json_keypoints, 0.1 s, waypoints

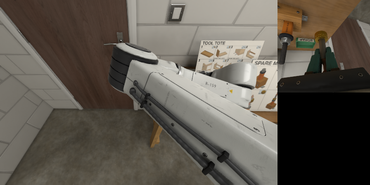R 747 -213 175, 65 5 -76, -8 100 0, 17. Base. Head -25 50. Camera 512 163 557, 58 -27 -77, -42 -91 0
{"arm": {"points": [669.2, -219.4, 266.2, 748.8, -231.6, 175.3, 745.9, -195.1, 175.3]}, "base": [0.0, 0.0, 0.000], "head": [-0.429, 0.874]}

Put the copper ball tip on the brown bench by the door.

{"arm": {"points": [667.1, -189.4, 194.3, 745.5, -180.4, 103.4, 740.6, -160.7, 103.4]}, "head": [-0.431, 0.874]}
